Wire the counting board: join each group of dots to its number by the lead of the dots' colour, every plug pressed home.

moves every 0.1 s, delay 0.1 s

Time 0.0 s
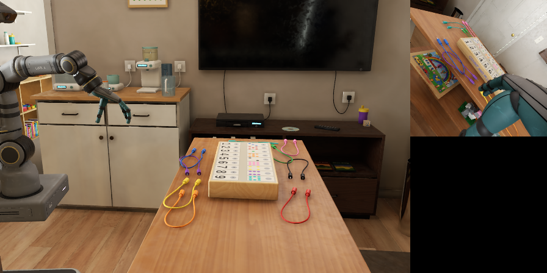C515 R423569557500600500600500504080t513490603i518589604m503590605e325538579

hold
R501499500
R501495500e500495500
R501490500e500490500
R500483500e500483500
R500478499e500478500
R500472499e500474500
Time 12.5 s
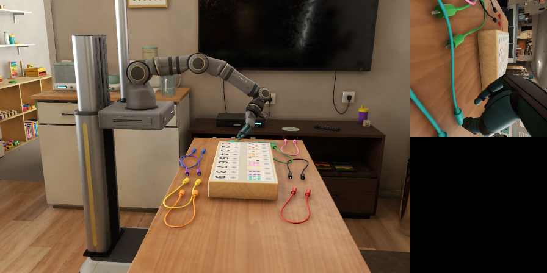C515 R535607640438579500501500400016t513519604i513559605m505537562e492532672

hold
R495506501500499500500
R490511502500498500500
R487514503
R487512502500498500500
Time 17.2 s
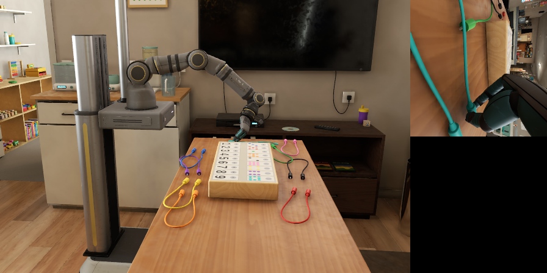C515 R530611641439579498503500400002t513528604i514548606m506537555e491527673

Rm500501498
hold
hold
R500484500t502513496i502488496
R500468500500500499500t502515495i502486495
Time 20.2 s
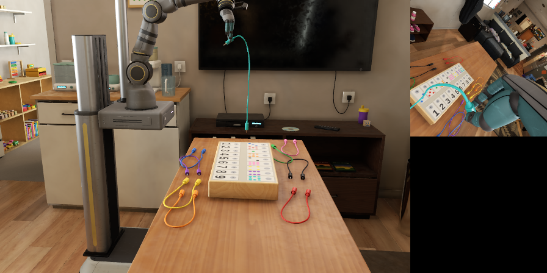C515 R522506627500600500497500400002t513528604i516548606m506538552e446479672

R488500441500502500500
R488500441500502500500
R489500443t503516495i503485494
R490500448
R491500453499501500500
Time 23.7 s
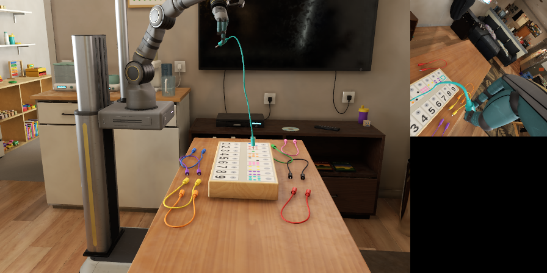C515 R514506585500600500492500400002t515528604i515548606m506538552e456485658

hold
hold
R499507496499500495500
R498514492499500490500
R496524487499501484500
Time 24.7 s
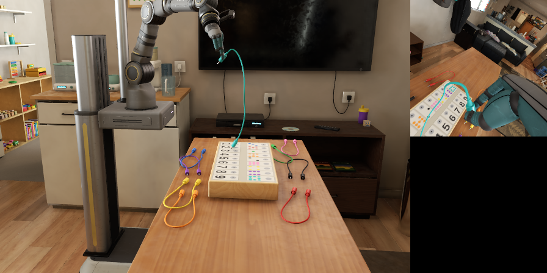C515 R513521575529596498492501400002t515528604i513548606m506538552e447481661

R502543442498501478500t502528486i506472485
R503544441497501479500t503530484i507469482e507516462
R503546442497501479500
R503548443497501480500
R503552447498502481500t502529485
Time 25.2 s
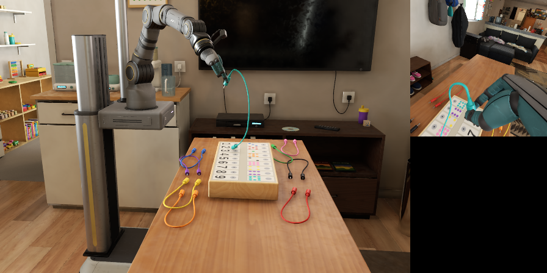C515 R516540551558582496492501400001t515529604i513548606m506538552e449487645

R503556451498502483500
R502560456498501484500
R502561459498501485500
R502561461498501486500
R502560463498501487500
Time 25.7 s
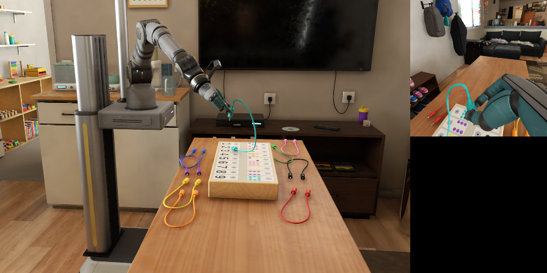C515 R517560535572569494491501400001t515529604i513548606m506538552e446499628

R502558468498501488500
R501555474498501490500
R499549483
R499544490
R499536496
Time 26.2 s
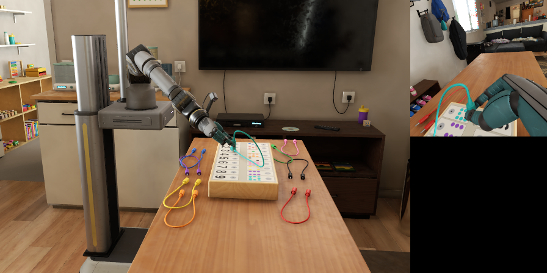C515 R518582524580559492490500401001t515529604i513548606m506538552e439524612

R500529499t499523490i505475487
R500518500t498516494i503482492
Rt498513495i503484493
hold
Rt503514495
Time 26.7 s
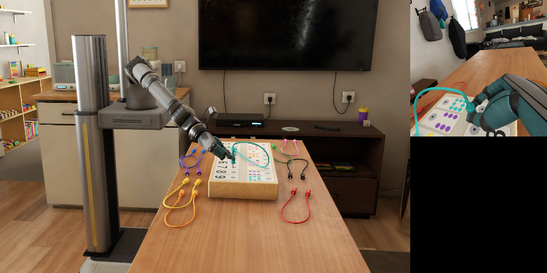C515 R518591523581558491489500401002t510528604i515547606m506538552e438534610

hold
R501500501
Rt505516495i502485494
hold
Rt505516495i502486495
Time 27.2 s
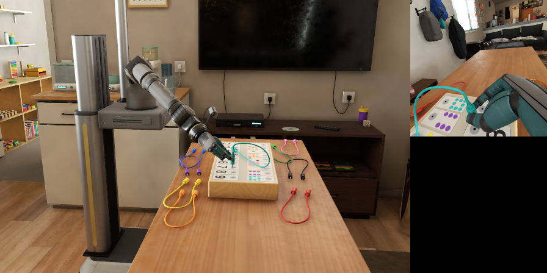C515 R518591523581558491489500401002t511527604i513547606m506538552e438534610

R502502501
R503504501t503514496
R504506501
R503505501
R502504501
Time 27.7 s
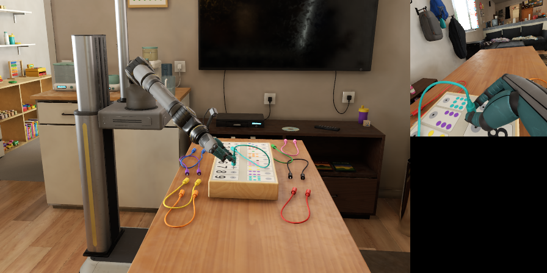C515 R519593524581559492490500401002t513528604i513548606m506538552e438535610

R502502501
R501501501
hold
hold
hold
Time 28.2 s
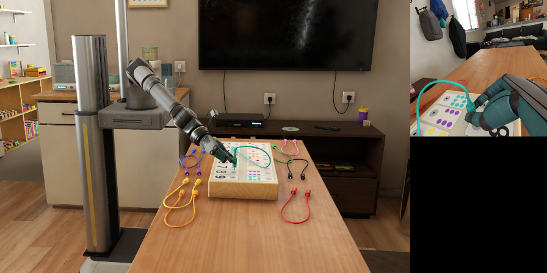C515 R520594524581558491489500401002t513528604i513548606m506538552e439536610

hold
hold
hold
R501499501
hold
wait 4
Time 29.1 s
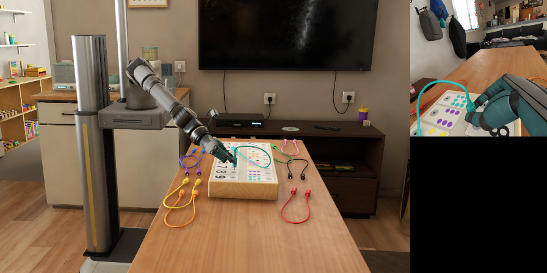C515 R520593524581558491489500401002t513528604i513548606m506538552e439535610

R500500500
R499500499
hold
R499500499
hold
R500499500
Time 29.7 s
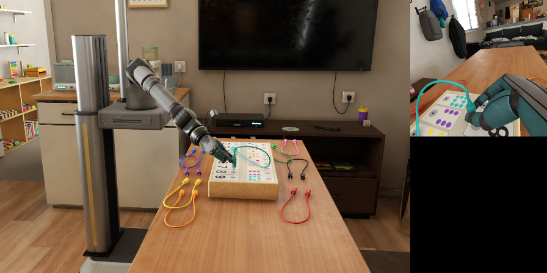C515 R519594524581558491489500401002t513528604i513548606m506538552e439536610

R500499500
hold
hold
hold
hold
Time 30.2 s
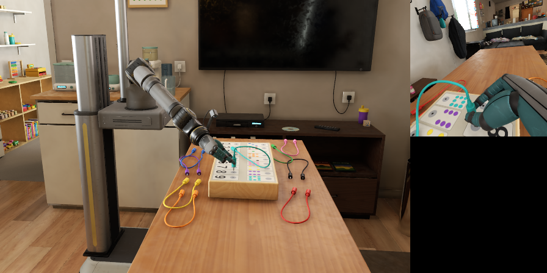C515 R519594523581558491489500401002t513528604i513548606m506538552e439536610

hold
R501500500
R501503500
R500506500
R500508500
R500508500
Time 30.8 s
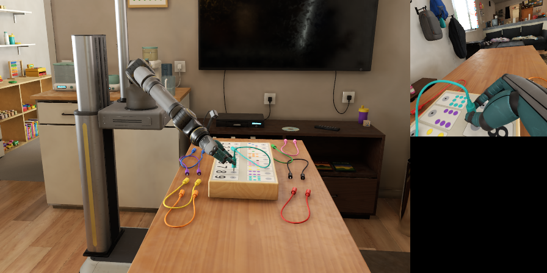C515 R519594523581559492490500401002t513528604i513548606m506538552e439536610

hold
hold
Rt501516494i503483493
Rt501519493i504481492
Rt501522491i504478490
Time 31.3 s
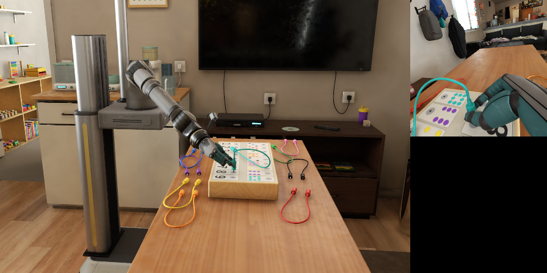C515 R519596523581558491489500401002t514528605i513548606m506538552e439538610

Rt502524489i505476488
Rt502526488i506473486
R501502502t502527487i506472485
R500503503501500501500
R500504503501500503500
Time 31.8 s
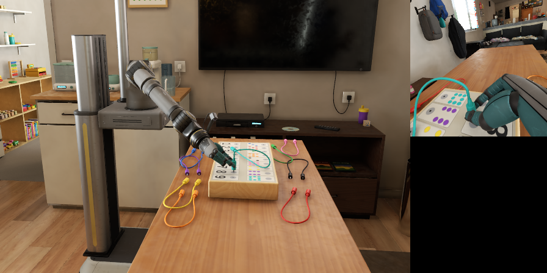C515 R519596523581558491489500401001t514529604i513548606m506538552e439538610

R501504503501500506500
R502503502501500509500
R503503502502500512500
R502500501502500511500
hold
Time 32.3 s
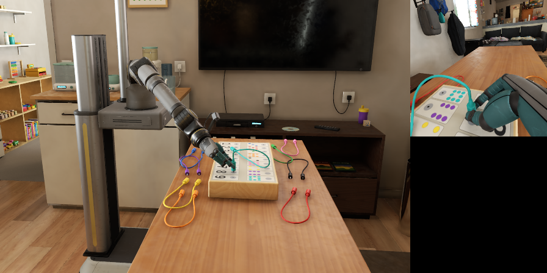C515 R519597524576564492489500401001t514529604i513548606m506538552e443534611

hold
hold
hold
hold
hold
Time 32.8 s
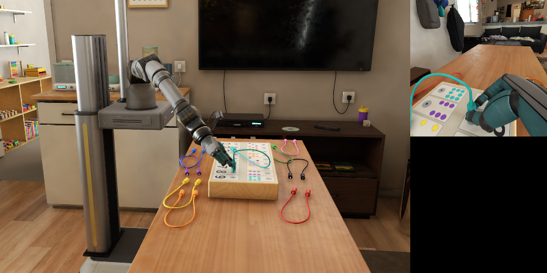C515 R519597524572569492489500401001t514529604i513548606m506538552e448532613

hold
hold
hold
hold
hold
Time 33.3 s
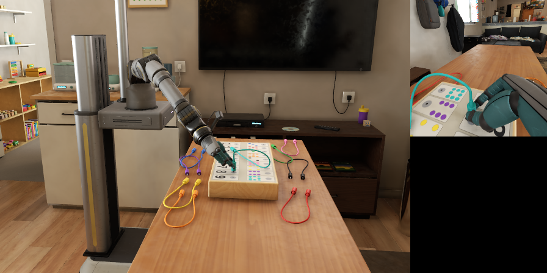C515 R519597524572569492489500401001t513529604i513548606m506538552e448532613

hold
R500504502
R500506503
R500508503
R500510503
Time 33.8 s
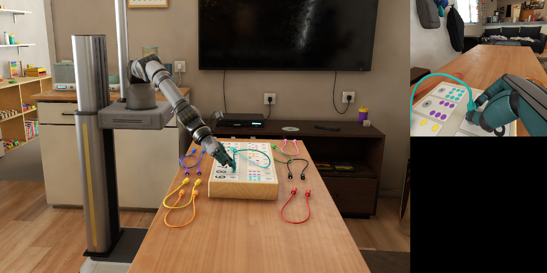C515 R519597524572569492489500401001t514529604i513548606m506538552e448532613

R501511503
R501512503
R501513503
R501513503t500526488
R502510503
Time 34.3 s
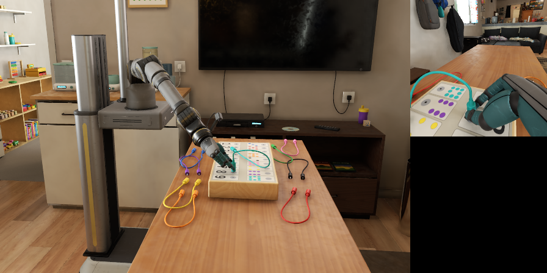C515 R519599524572569492489500401001t515529604i513548606m506538552e448533612

hold
hold
R502506503t499514495i503484494
R501504503t500499500i500499500
R502502503i500501500
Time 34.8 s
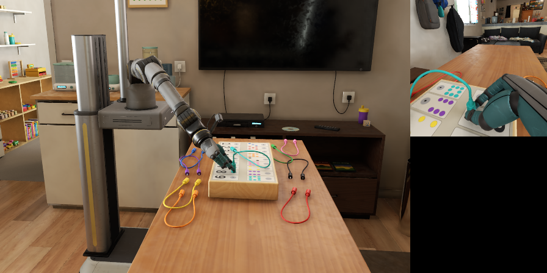C515 R519599524572569491489500401001t515529604i514548606m506538552e448534612

R502500502t499498500i499501500
Rt500498500i500500499
R500495501t500497500i500501499
R493490502t499492500i499507498m500499504
R487483503500500502500t498492500i499509498
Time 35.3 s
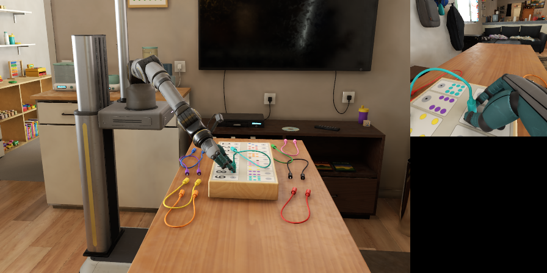C515 R519599525572569493489501401007t515526604i513553606m506538552e448532613

R484476503500499507500t498495500m500499506
R487470502501499513500i500502500m500500505
R493467500502500518500m500500505
R499466500502500520500
R502466499502501521500
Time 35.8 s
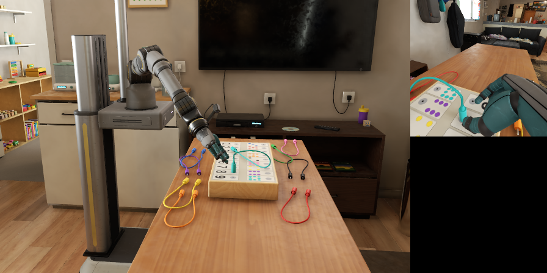C515 R514591525564577494490500400016t513520604i512560605m506537560e450522616

R503469499502501520500m500500501
R503473500502501518500
R503478500501500515500
R502486501501500510500
hold
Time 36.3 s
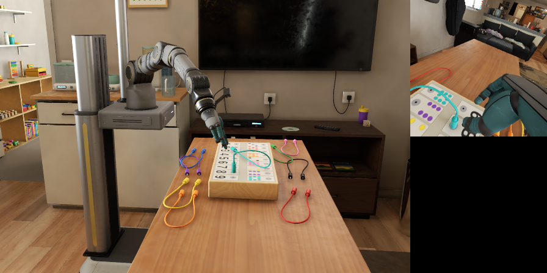C515 R514580525543590496489500401016t513520604i513560605m506537562e462521623

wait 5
R500500500
hold
hold
R501500507500495499500
R503500516500490497500
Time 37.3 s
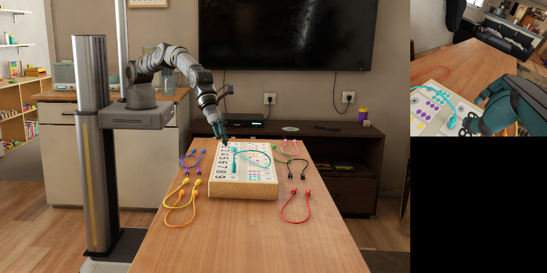C515 R514578525538592496489501401016t513520604i513560605m506537562e463522623

R504500526500484495500
R506500534500480494500
R507499538500477494500
R508498540501475494500
R509498540501475494500
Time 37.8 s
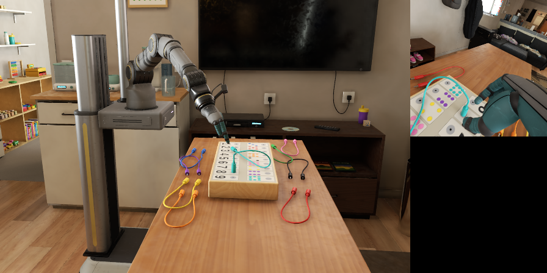C515 R515579535544590504509500400016t513520604i513560605m506537562e456511624

R509498540502475493500
R509498539502475493500
R509498539503475493500
R509498539503475493500
R509498539504475494500
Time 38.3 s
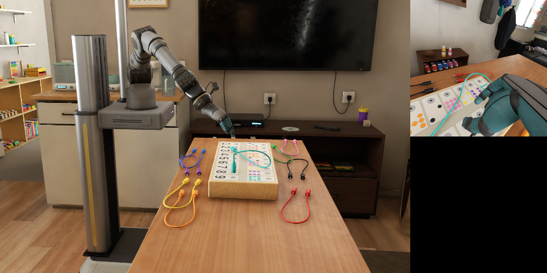C515 R519578551547586521542500409016t513520604i513560605m506537562e442506621

R508498539505475494500
R508499539505475494500e483513490
R509499539505475494500
R509500539505475495500
R509499538506475496500
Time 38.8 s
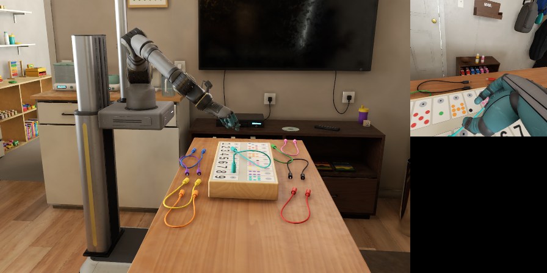C515 R522578567543581541570500428016t513520604i513560605m506537562e434510617

R509500538506476496500
R509500536506477497500
R509500534505479497500
R508500530505481498500
R507500526504483498500
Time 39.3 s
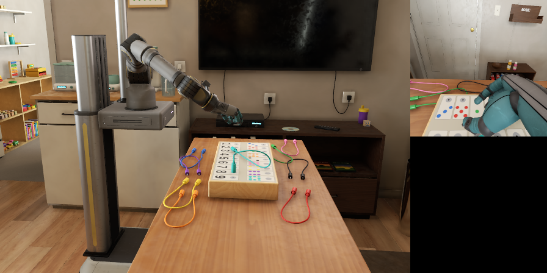C515 R525577583530575559589500454016t513520604i513560605m506537562e434514615

R506500522504486498500
R505499517503489499500
R503500512
hold
R501500502
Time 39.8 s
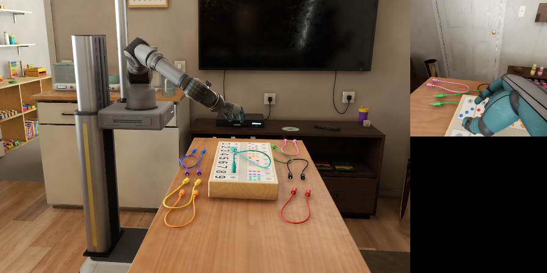C515 R527577591520572567596500472016t513520604i513560605m506537562e438518614

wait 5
R501499501
hold
hold
hold
hold
B500497500
B500488500
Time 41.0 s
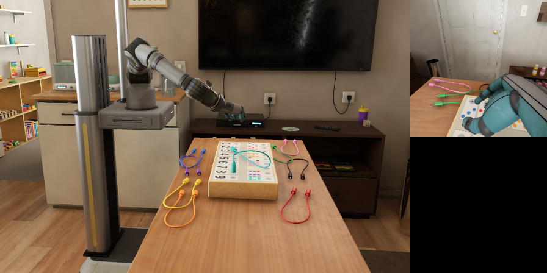C515 R527577592519571567596500472016t513520604i513560605m506537562e438518614

B501474500
B502460501
B503448501
B503440501
B502434500
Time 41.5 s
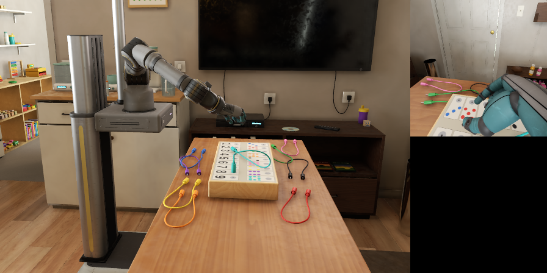C515 R527577578519572567596500472016t513520604i513560605m506537562e437518600

B502433501
B503434501
B503439501
B502447500
B501458500
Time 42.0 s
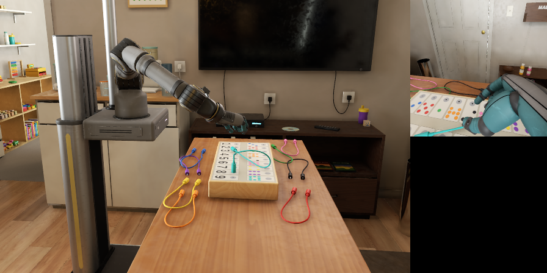C515 R525577546519571567596500473016t513520604i513560605m506537562e435518568

B501471500
B501485501
hold
hold
hold
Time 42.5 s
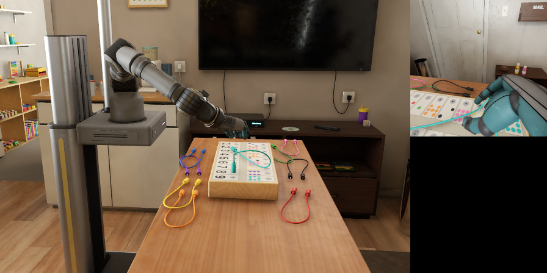C515 R524577533519571567596500473016t513520604i513560605m506537562e434517555

hold
hold
hold
R502500508501495500500
R505500516503490499500
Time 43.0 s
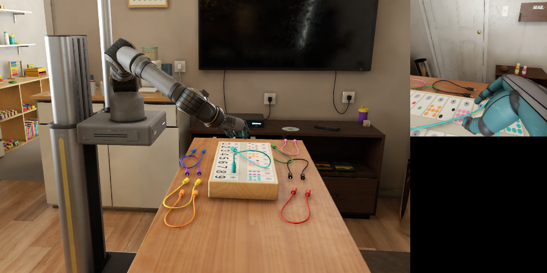C515 R524577533519571567596500473016t513520604i513560605m506537562e434518555

R508500527504483499500
R509500532506480499500
R510501537506477500500
R510502538507476500500
R511507539507476500500
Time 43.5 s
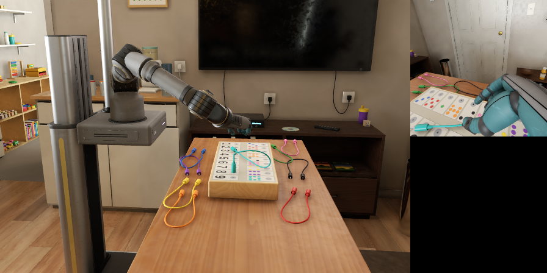C515 R526577544503567574600500496016t513520604i513560605m506537562e440522555

R511514539507476501500
R509526537506478501500
R507536535505481501500
R502539532503486501500
R499536530502491501500
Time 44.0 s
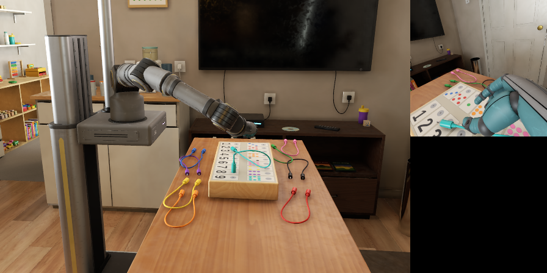C515 R529585559479560577596500527016t513520604i513560605m506537562e453533557

R496528527
R494521523
R495513515
hold
hold
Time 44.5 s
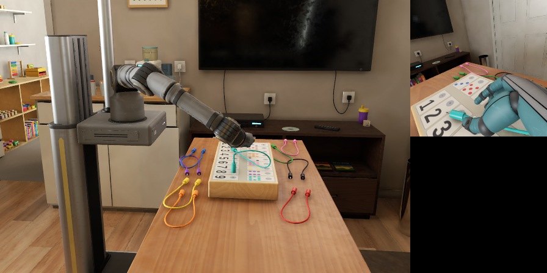C515 R527595569474559576595500532016t513520604i513560605m506537562e454536557

hold
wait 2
R499503506
R497507511
R495510515
R495510515
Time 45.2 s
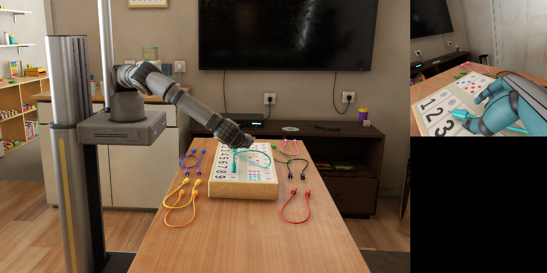C515 R527597571474559576595500532016t513520604i513560605m506537562e453535557

R495509513
R497507511
R498505507
hold
hold
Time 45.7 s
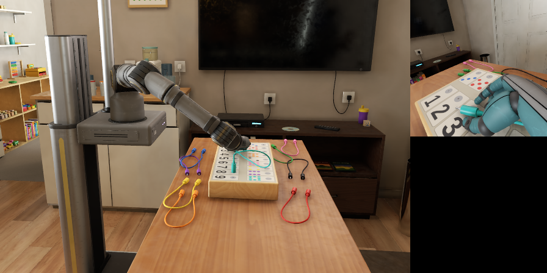C515 R525600575474559576595500532016t513520604i513560605m506537562e451535556

hold
Rt499502500i500498500
Rt499504500i500496500
Rt500504500
Rt500504500i500496500
Rt500503500i500496500
Rt500503500i500496500
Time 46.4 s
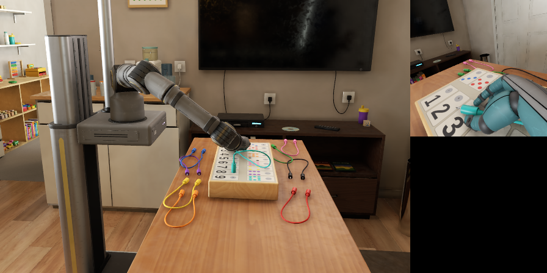C515 R525600575474559576595500532009t513524604i513555605m506537562e451535556

Rt500503500i500496500
Rt500503500i501496500
Rt500503500i501496500
Rt500504500i501496500
Rt500503499i500496499
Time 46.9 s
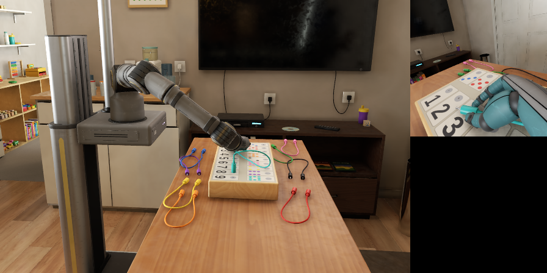C515 R525600575474559576595500532004t513527604i513551606m506537562e451535556

Rt501510496i501490496m500500498
Rt502517494i503484493m500500497
Rt502517493i503484493
Rt502517493i503484493m500500497
Rt501514495i501487495
